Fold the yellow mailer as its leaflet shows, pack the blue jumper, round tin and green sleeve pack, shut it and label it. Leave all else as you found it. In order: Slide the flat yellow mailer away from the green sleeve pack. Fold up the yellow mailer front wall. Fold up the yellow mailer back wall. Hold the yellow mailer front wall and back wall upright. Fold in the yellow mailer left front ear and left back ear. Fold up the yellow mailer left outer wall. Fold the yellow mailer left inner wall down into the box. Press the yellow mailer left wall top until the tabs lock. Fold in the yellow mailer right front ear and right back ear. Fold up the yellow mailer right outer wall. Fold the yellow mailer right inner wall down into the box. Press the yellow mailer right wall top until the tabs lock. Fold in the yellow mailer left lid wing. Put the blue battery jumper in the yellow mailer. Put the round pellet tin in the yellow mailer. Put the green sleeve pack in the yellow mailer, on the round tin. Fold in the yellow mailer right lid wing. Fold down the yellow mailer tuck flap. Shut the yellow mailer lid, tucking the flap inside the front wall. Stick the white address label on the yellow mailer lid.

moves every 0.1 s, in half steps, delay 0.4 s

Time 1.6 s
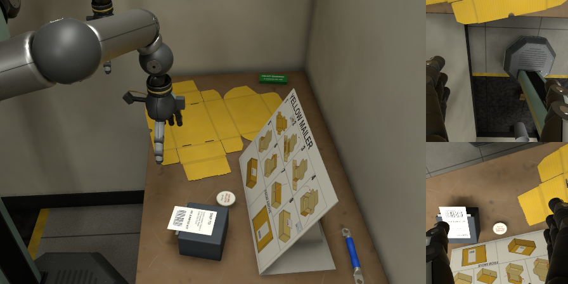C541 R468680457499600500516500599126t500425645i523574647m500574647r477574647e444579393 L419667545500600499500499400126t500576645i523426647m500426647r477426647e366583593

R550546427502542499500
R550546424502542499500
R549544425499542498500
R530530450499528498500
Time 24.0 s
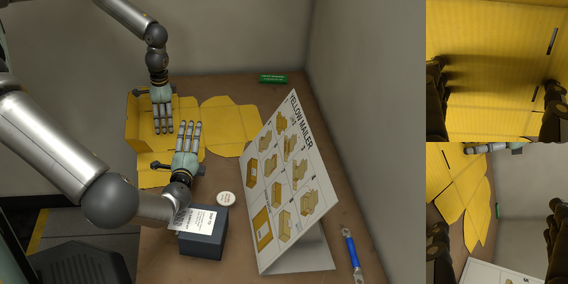C541 R480711487512513598502401513126t500424645i523574646m500574647r477574647e453639372 L453732551501600500488500599126t500575646i523427647m500426647r477427647e397622582

L471510495507470502500t500506497i500501500m500503501
L472510493507470502500t500507497m500502501
L475510494507472502500i500499500
L477508493507472502500t500503499i500498500
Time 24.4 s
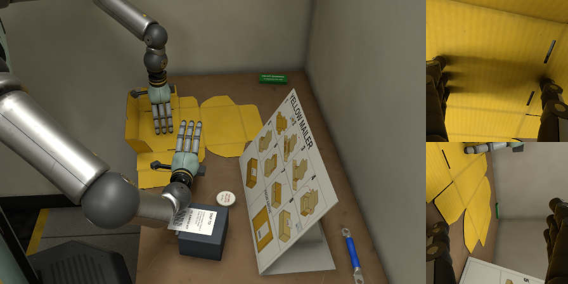C541 R480711487512514598502401513126t500424645i523574646m500574647r477574647e453639372 L450731550499600503476497597124t500569648i523428647m500427647r477426646e398622581

L477510490504470502500m500502501
L479512489503470500500i500497499m500501501
L483510491501478494500i500496499
L488510494500490490500i500496498
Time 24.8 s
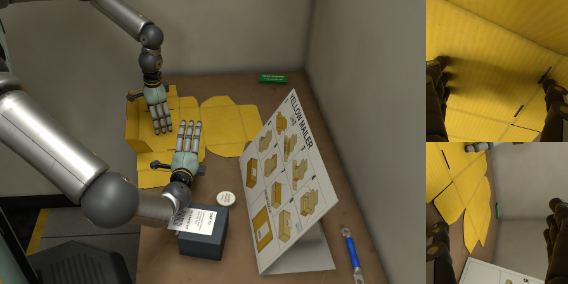C541 R480711487512514598502401513126t500424645i523574646m500574647r477574647e453639372 L446731549498600503454496589126t500574645i523429647m500427647r477426647e395624583

L492506499499498483500i500496498
L492506499500500477500
L490506500501500474500m500499499r500499500
L492506499499500473500i500501500m500498499
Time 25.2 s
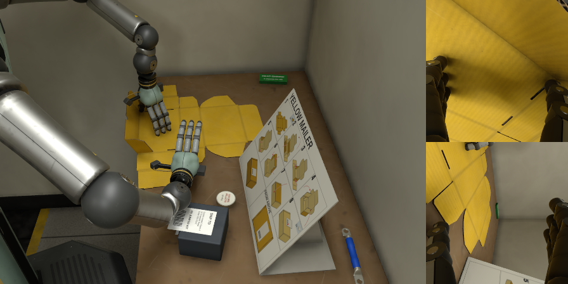C541 R480711487512514598502401513126t500424645i523574646m500574647r477574647e453639372 L442732547500600501437499578126t500575645i523428648m500427647r477427647e391626586

L492506499499500473500i500501501
L493506498498500474500i500501501m500498499r500499499
L494506499499500478500m500498499r500499499
L496508498498500484500t500498501m500497499r500498499
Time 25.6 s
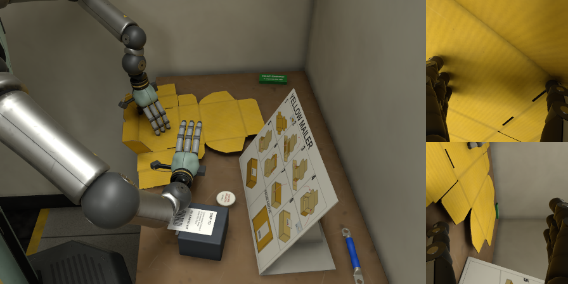C541 R480711487512514598502401513126t500424645i523574646m500574647r477574647e453639372 L442732547515599501437509577126t500576644i523425646m500428648r477428648e383627591

Li500501500
L499506498498500497500
Lt500497501i500502500
Lt500497502r500498500
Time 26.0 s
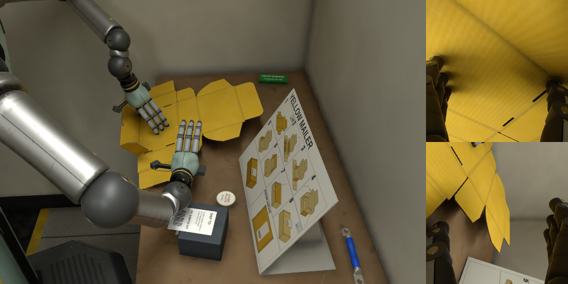C541 R480711487512514598502401513126t500424645i523574646m500574647r477574647e453639372 L441732547532595502440519578126t500577644i523425646m500427647r477427647e373629596

hold
R499502516 Lt500496502i500501501
R502508539499500498500 Li500501501
R504512555 Lm500501500r500499499
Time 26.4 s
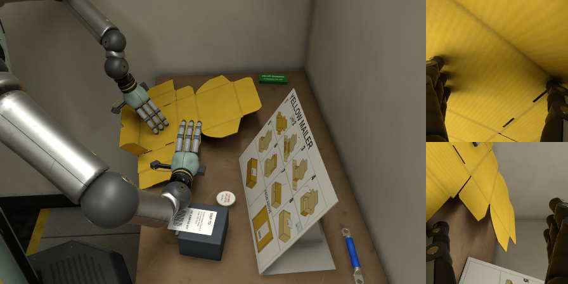C541 R480711487512514598502401513126t500424645i523574646m500574647r477574647e453639372 L441732547536593502441521578126t500577644i523426646m500425646r477427647e371630597

R504510558 Lt500496502
R505506556 Lt500495502r500500499
R504504555
R504502552 Li500502501
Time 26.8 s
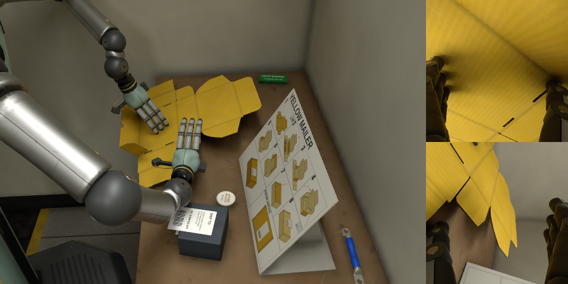C541 R481712493512514598502401514126t500424645i523574646m500574647r477574647e454641375 L441732547536593502440521578126t500577645i523426646m500425646r477425647e371630597

R506500551e512510546
R504500552 L499504498t500495502r500500501
R503500550 Lm500502501r500501501
R502498536t500501499 L500506497t500495502
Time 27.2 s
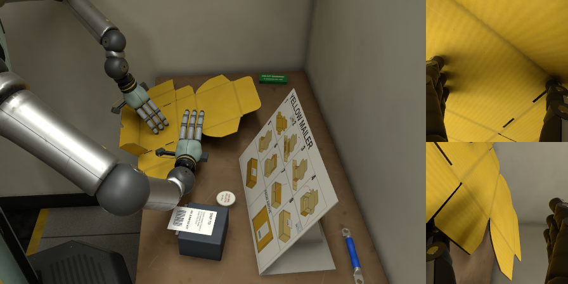C541 R482714505512514598502401514126t500424645i523574646m500574647r477574647e456646384 L441732547536593502440521577126t500577645i523426646m500425646r477425646e371630597

R501498517
Rt500500499 Lt500494502
L499504498m500502501
L499506498
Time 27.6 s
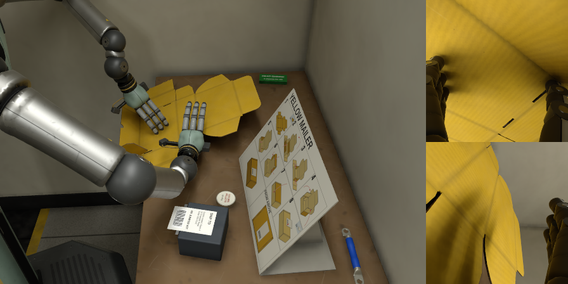C541 R483714516512514598502401514126t500424645i523574646m500574647r477574647e458648393 L440732547536593502440522577126t500576645i523426647m500425646r477425646e371630597

Rt500499500 Lr500502501
L503506498498500501500m500503501
L509510498497500510500t500494502
L513514497498498517500
L514514499498498524500t500493503
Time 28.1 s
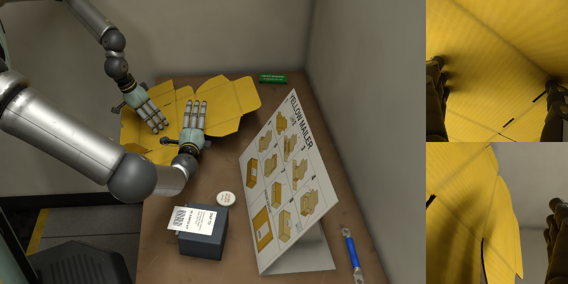C541 R483714517512514598502401514126t500425645i523574646m500574647r477574647e458648394 L440732547536593502440522577126t500576644i523426647m500425646r477425646e370630597

L513512500497498530500t500492504
L511514502500498530500t500491504
L510514503501500527500
L507514502500500523500t500490504
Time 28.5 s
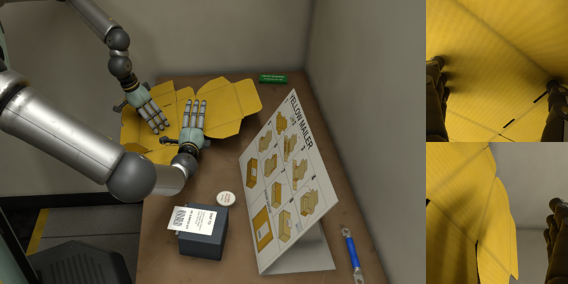C541 R483714517512514598501401514126t500424645i523574646m500574647r477574647e458648395 L441732547530595501439518577126t500578644i523426647m500426647r477426647e374629595

L503516500502498519500
L502516499503498513500i500502500m500502501
Rt500501501 Lt500492503r500503501
hold
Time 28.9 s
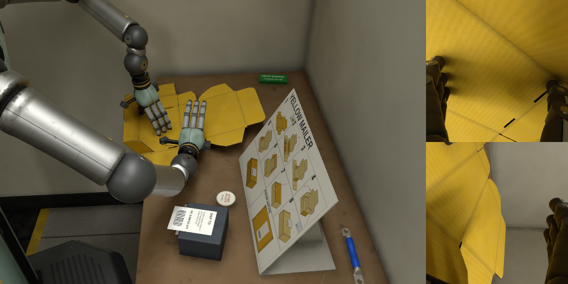C541 R483714517512514598502401514126t500424644i523574646m500574647r477574647e458649395 L443732547509600499436507577126t500577644i523426647m500426647r477426647e385628589

Li500501500
hold
Rt500502501 Lr500504502
R493496500496498495500 Lt500494502i500500501
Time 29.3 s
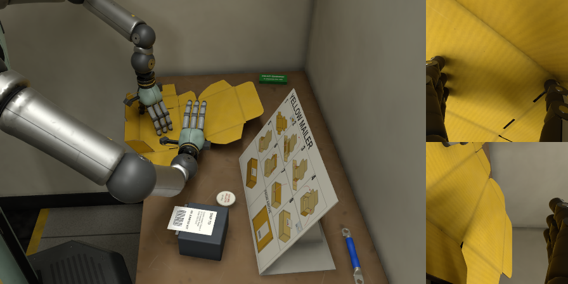C541 R483714517512514598501401514126t500423644i523574646m500574647r477574647e458649395 L443732547503600498436504577126t500575645i523427647m500426646r477425646e388628587

R478488501491494479500
R467480503489490466500
R458474502491484462500 Lr500505502
R456474501492480463500t500506503
